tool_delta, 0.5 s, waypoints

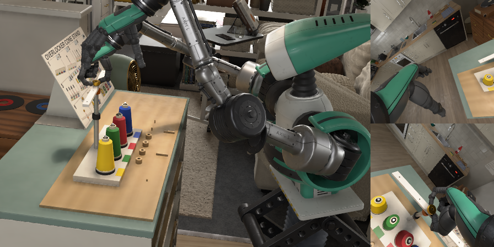R -235 522 1333, 0 100 -1, -97 0 -25, 7, tips 5 30 107, 29 61 107, 7 44 71, -10 42 64, -22 40 58. L -132 331 997, 0 100 1, 99 0 15, 96, tips 15 12 123, 21 -106 124, 4 -106 125, -13 -107 122, -28 -104 102. Base. Camera 1627, 3 43 90, 100 -8 0

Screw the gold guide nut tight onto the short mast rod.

R500500500500500500493t509509497i493491496m500500499r500500500l500500500 L500500500 B500500500
